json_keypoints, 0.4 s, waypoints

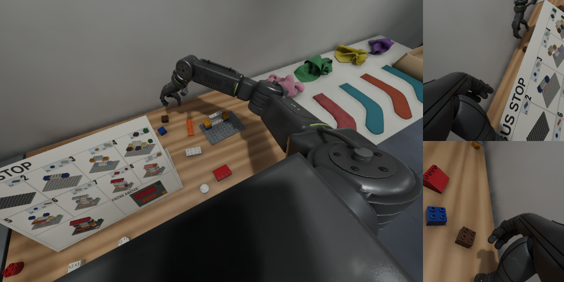R 618 -81 84, 0 0 -100, 54 84 0, 44, tips 12 11 104, 20 67 105, 5 68 105, -9 34 56, -18 33 50. L 379 381 317, 0 0 -100, -82 57 0, 81, tips 13 10 103, 18 -89 104, 3 -90 105, -11 -90 102, -24 -88 86. Base. Camera 113 -29 561, 45 -23 -86, -45 -90 0
{"right": {"points": [618.9, -80.7, 204.2, 601.1, -107.6, 84.2, 635.8, -53.5, 84.1], "thumb": [12.3, 10.7, 104.2], "index": [19.8, 67.5, 105.2], "middle": [5.0, 67.6, 104.9], "ring": [-8.6, 33.6, 55.7], "little": [-18.3, 32.9, 49.7]}, "left": {"points": [379.5, 381.1, 437.3, 338.0, 409.1, 317.2, 420.9, 352.1, 317.3], "thumb": [12.6, 10.3, 103.3], "index": [17.7, -89.1, 104.2], "middle": [3.4, -89.6, 105.2], "ring": [-10.5, -90.1, 102.1], "little": [-23.7, -87.9, 85.7]}, "base": [0.0, 0.0, 0.000]}

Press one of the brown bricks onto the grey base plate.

{"right": {"points": [614.6, -25.2, 180.6, 605.2, -55.8, 60.5, 624.4, 5.9, 60.7], "thumb": [13.0, 10.1, 104.2], "index": [19.8, 67.4, 105.1], "ring": [-8.6, 34.0, 55.3], "little": [-18.3, 32.9, 49.3]}, "left": {"points": [379.4, 381.2, 437.2, 338.0, 409.2, 317.1, 420.9, 352.2, 317.3]}, "base": [-0.2, 0.0, 0.000]}
